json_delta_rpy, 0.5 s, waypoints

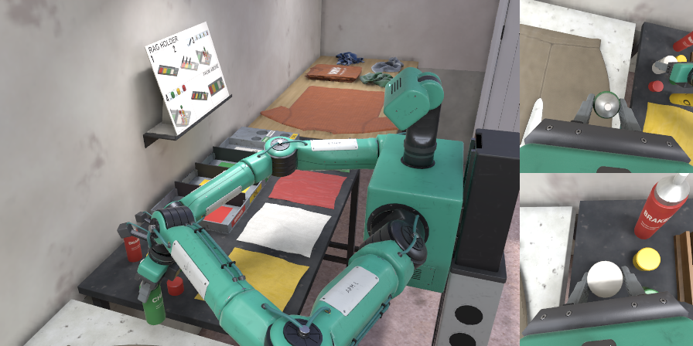R 736 226 49, 49 11 -87, 22 -98 0, 56. L 569 443 207, 41 0 -91, 1 -100 0, 44. Base. Camera 29 1098 922, 33 -82 -47, -93 -36 -3

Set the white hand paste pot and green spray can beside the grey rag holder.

{"right": {"position": {"x": 0.5, "y": 0.1, "z": 0.3}, "rotation": {"roll": -0.1, "pitch": 0.2, "yaw": 0.0}, "grip": 0.46}, "left": {"position": {"x": -0.1, "y": -0.1, "z": 0.5}, "grip": 0.37}, "base": {"forward": 0.1, "left": 0.1, "turn_left": 0.0}}
